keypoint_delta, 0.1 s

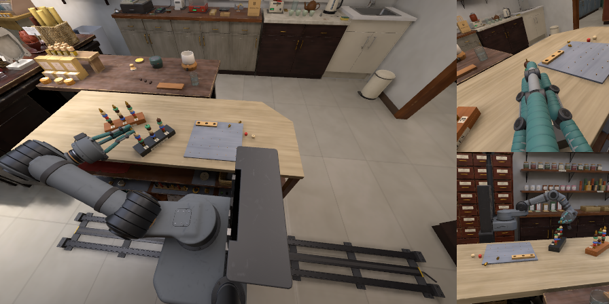R -453 502 496, 70 1 71, 62 -49 -61, 16. Camera 661, 0 81 59, 100 0 0

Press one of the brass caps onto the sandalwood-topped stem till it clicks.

R501505503505496496495504505
